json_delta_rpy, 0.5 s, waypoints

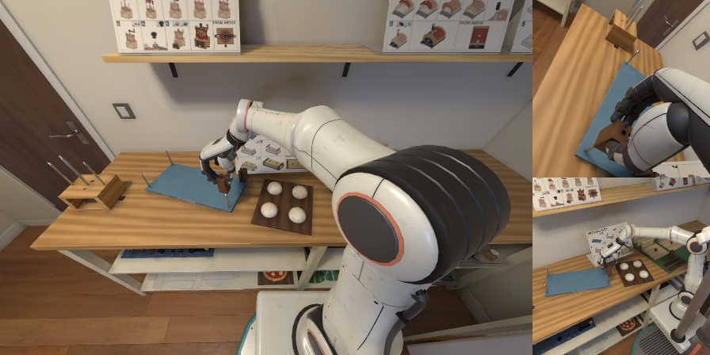R 509 330 1084, 1 -2 -100, 29 96 -1, 30, tips 22 40 176, 34 91 178, 10 91 177, -15 61 80, -31 59 72. Base. Head 0 44. Camera 24 158 1563, 72 0 -70, 0 -100 0

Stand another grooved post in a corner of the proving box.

{"arm": {"position": {"x": 0.8, "y": 0.3, "z": -22.2}, "rotation": {"roll": 0.8, "pitch": -0.1, "yaw": -0.1}, "grip": 0.11, "thumb": {"thumb_x": 2.7, "thumb_y": 30.8, "thumb_z": -10.8}, "index": {"index_x": -2.4, "index_y": -15.4, "index_z": -4.9}, "middle": {"middle_x": -1.0, "middle_y": -15.7, "middle_z": -6.1}, "ring": {"ring_x": -0.3, "ring_y": 0.4, "ring_z": -0.3}, "little": {"little_x": 0.8, "little_y": -0.5, "little_z": 0.4}}, "base": {"forward": 0.0, "left": -0.1, "turn_left": 0.0}}
